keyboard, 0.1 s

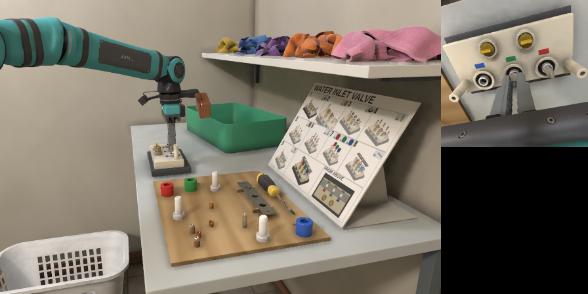R -160 291 1079, 1 100 0, -27 0 96, 9. Camera 376, 0 28 96, 100 1 0

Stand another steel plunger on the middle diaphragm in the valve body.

> f2 x8
